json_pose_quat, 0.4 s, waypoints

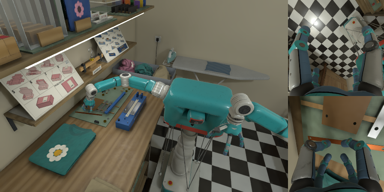R 165 -814 880, -1 -31 -95, 55 79 -26, 35, tips 0 -24 123, 24 0 123, 0 24 123, -24 0 123. L 398 132 1165, 1 0 -100, 0 -100 0, 126, tips 0 73 123, 73 0 123, 0 -73 123, -73 0 123. Base. Camera 1015 -76 1773, -78 -24 -58, -33 94 4
{"right": {"position": [0.165, -0.814, 0.880], "rotation": [0.042, 0.283, 0.946, -0.152], "gripper": 0.035, "thumb": [0.000, -0.024, 0.123], "index": [0.024, 0.000, 0.123], "middle": [0.000, 0.024, 0.123], "ring": [-0.024, 0.000, 0.123]}, "left": {"position": [0.398, 0.132, 1.165], "rotation": [0.001, -1.000, 0.000, -0.004], "gripper": 0.126, "thumb": [0.000, 0.073, 0.123], "index": [0.073, 0.000, 0.123], "middle": [0.000, -0.073, 0.123], "ring": [-0.073, 0.000, 0.123]}, "base": [0.000, 0.000, 0.000]}

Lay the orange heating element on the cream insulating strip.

{"right": {"position": [0.167, -0.813, 0.841], "rotation": [-0.005, 0.287, 0.958, 0.003], "thumb": [0.000, -0.024, 0.122]}, "left": {"position": [0.399, 0.131, 1.164], "rotation": [0.001, -1.000, 0.000, -0.003]}}
